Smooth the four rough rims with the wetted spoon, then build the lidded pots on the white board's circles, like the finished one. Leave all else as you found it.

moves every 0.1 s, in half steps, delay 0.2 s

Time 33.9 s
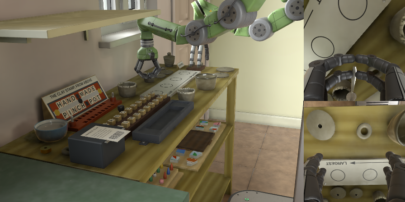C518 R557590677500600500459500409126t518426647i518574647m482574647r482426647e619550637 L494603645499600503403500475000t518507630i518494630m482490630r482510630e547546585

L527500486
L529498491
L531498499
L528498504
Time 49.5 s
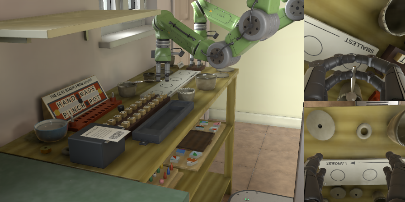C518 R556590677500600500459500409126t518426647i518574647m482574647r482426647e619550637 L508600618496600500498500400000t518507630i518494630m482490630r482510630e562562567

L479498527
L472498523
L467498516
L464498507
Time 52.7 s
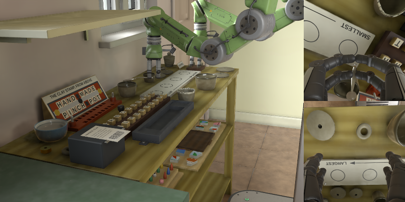C518 R557590677500600500459500409126t518426647i518574647m482574647r482426647e619550637 L499595613496600500498500400000t518507630i518494630m482490630r482510630e557559567

L534494469496524501500
L545492461496532501500
L550492458496536501500
L549492456494536500500
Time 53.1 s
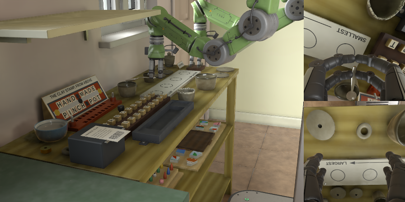C518 R556590677500600500459500409126t518426647i518574647m482574647r482426647e619550637 L504595609496600499486498401000t518507630i518494630m482490630r482510630e563560562

L545494457493536498500
L543496457493536498500
L541496456493538498500
L541494456495538497500
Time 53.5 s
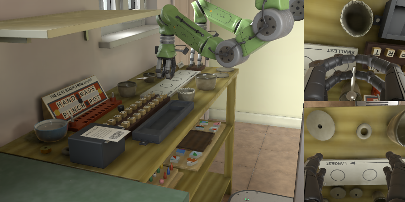C518 R557590677500600500459500409126t518426647i518574647m482574647r482426647e619550637 L514593601495600497461495408000t518507630i518494630m482490630r482510630e572559555

L538494455494536495500
L536494453494536495500
L533494452494536494500
L532494453494536494500
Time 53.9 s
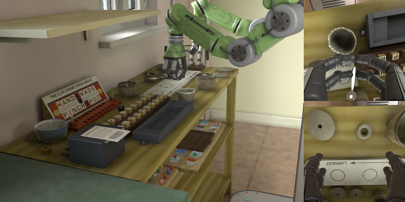C518 R557590677500600500459500409126t518426647i518574647m482574647r482426647e619550637 L522592591496600494438493422000t518507630i518494630m482490630r482510630e581556547

L530496453496536493500
L532496453496536493500
L532498453495536491500
L530498453495536491500
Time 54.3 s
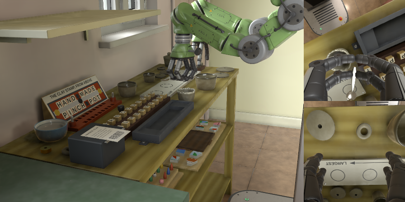C518 R556590677500600500459500409126t518426647i518574647m482574647r482426647e619550637 L528591582498600492419494441000t518507630i518494630m482490630r482510630e588552541

L530502453495536491500
L528504456495534491500
L522506464496526493500
L516504476496518495500
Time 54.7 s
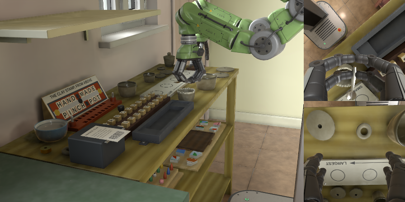C518 R556590677500600500459500409126t518426647i518574647m482574647r482426647e619550637 L534591572502599489407498465000t518507630i518494630m482490630r482510630e595548536

L509502487
hold
L502500499
hold
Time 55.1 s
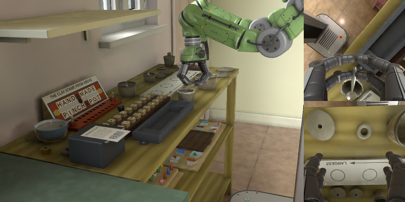C518 R556590677500600500459500409126t518426647i518574647m482574647r482426647e619550637 L537592567504599487403500475000t518507630i518494630m482490630r482510630e597547535

hold
hold
L486502494
L471504488
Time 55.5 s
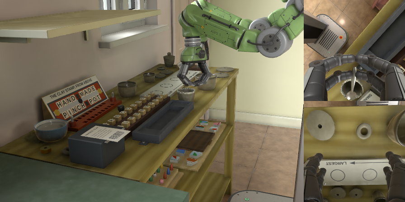C518 R556590677500600500459500409126t518426647i518574647m482574647r482426647e619550637 L537592568504599486403500475000t518507630i518494630m482490630r482510630e597547535

L464510486
L466514485e481518514
L480514483
L496510480
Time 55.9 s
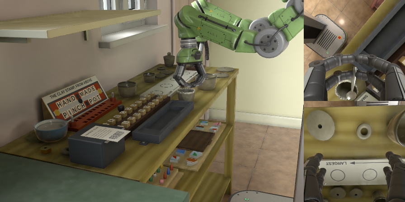C518 R556590677500600500459500409126t518426647i518574647m482574647r482426647e619550637 L531594566504599487403501475000t518507630i518494630m482490630r482510630e594549538

L509504474
L516502470
L521500473
L525500478
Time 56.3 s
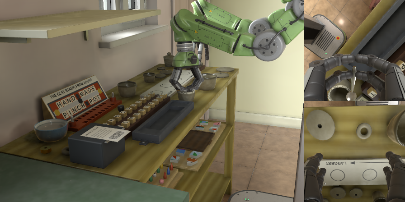C518 R556590677500600500459500409126t518426647i518574647m482574647r482426647e619550637 L530596561504599487403500475000t518507630i518494630m482490630r482510630e596551537

L528498483
L533498490
L535500498
L534500502
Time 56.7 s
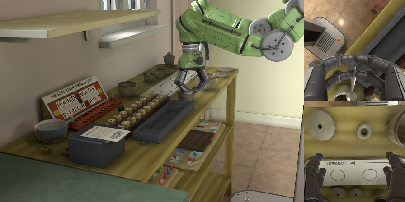C518 R556590677500600500459500409126t518426647i518574647m482574647r482426647e619550637 L535596557504599487403500475000t518507630i518494630m482490630r482510630e603550534

L532500509
L530500516
L525500522
L518500526
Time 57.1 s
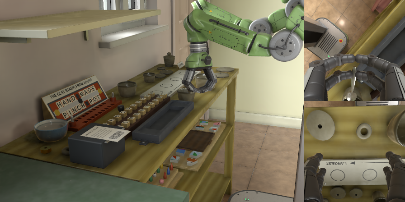C518 R557590677500600500459500409126t518426647i518574647m482574647r482426647e619550637 L541596558503599487403500475000t518507630i518494630m482490630r482510630e606550532

L513500529
L507500531
L499498532
L493498531
